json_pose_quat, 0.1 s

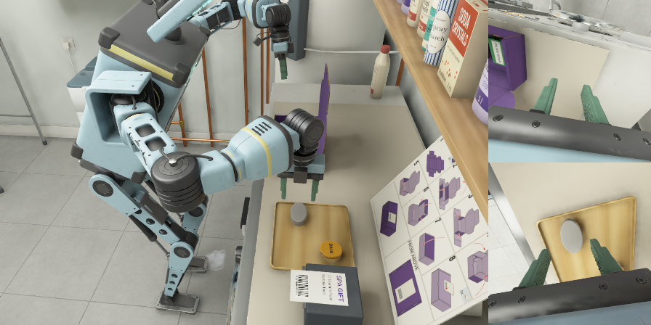R 510 -341 946, 0 1 -100, 100 -2 0, 65. L 453 247 1010, 14 -20 -97, 3 98 -19, 40. Base. Camera 473 -1098 1631, -11 79 -61, 99 11 -3
{"right": {"position": [0.510, -0.341, 0.946], "rotation": [0.003, -0.714, -0.700, -0.005], "gripper": 0.065}, "left": {"position": [0.453, 0.247, 1.010], "rotation": [0.072, 0.009, 0.993, -0.098], "gripper": 0.040}, "base": [0.000, 0.000, 0.000]}

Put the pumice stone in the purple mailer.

{"right": {"position": [0.512, -0.342, 0.935], "rotation": [0.003, -0.711, -0.703, -0.005]}}
